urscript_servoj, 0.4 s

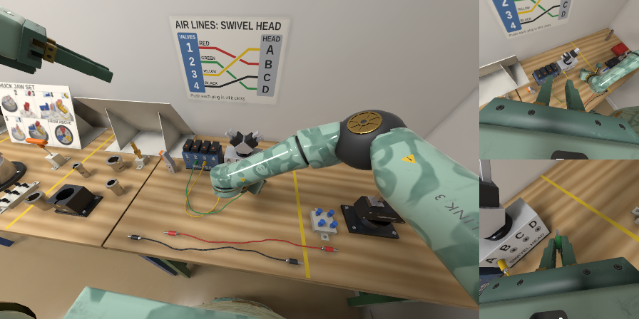R joints 98 -11 -126 85 -153 106 106, 498 -3 972, 63 -40 -67, -54 -84 0, 13. L joints 126 84 -85 115 -91 86 -29, 428 328 1332, 58 -49 -65, -65 -76 -1, 26. Torso joints 395. Base. Camera 127 12 1434, 70 10 -71, 14 -99 0
servoj([1.7131, -0.1976, -2.1980, 1.4882, -2.6712, 1.8445, 1.8415]) # right
rq_move(226) # right
servoj([2.2035, 1.4739, -1.4799, 2.0018, -1.5912, 1.4993, -0.5130]) # left
rq_move(196) # left
set_torso([0.395])
set_base([0.000, 0.000, 0.0000])

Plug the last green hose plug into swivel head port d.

servoj([1.7935, -0.1170, -2.1888, 1.7069, -2.7542, 1.7319, 1.8178]) # right
rq_move(255) # right
set_base([0.000, 0.000, 0.0001])
